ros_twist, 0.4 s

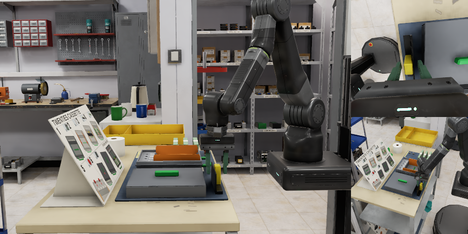R 418 204 67, 0 0 -100, 100 0 0, 44. Base. Camera 550 1384 413, 0 -99 -14, -100 0 -1

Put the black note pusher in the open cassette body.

twist: {linear: {x: 0.001, y: -0.001, z: -0.003}, angular: {x: 0.01, y: 0.00, z: 0.00}}
gripper: {position: 0.004}
cmd_vel: {linear: {x: 0.000, y: 0.000}, angular: {z: 0.000}}
